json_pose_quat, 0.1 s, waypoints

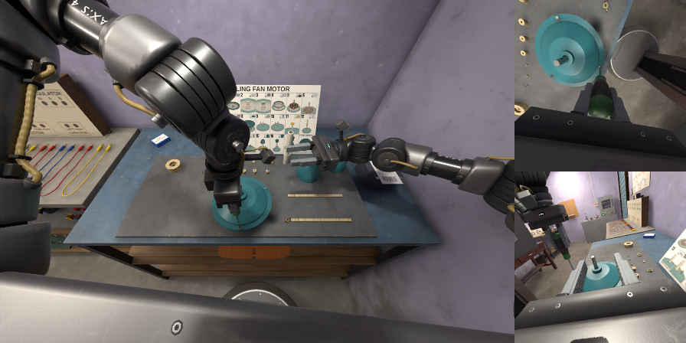R 509 -62 217, -19 98 -6, 98 19 0, 50. L 335 87 213, 0 0 -100, -98 -20 0, 29. Base. Head 6 50. Camera 127 7 587, 64 6 -77, 10 -100 0
{"right": {"position": [0.509, -0.062, 0.217], "rotation": [0.528, -0.465, -0.560, -0.437], "gripper": 0.050}, "left": {"position": [0.335, 0.087, 0.213], "rotation": [0.000, -0.775, 0.632, 0.000], "gripper": 0.029}, "base": [0.000, 0.000, 0.000], "head": [0.099, 0.872]}

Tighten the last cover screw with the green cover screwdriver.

{"right": {"position": [0.509, -0.062, 0.218], "rotation": [0.528, -0.464, -0.561, -0.437]}, "left": {"position": [0.338, 0.088, 0.212], "rotation": [0.000, -0.471, 0.882, 0.000], "gripper": 0.000}, "head": [0.088, 0.871]}
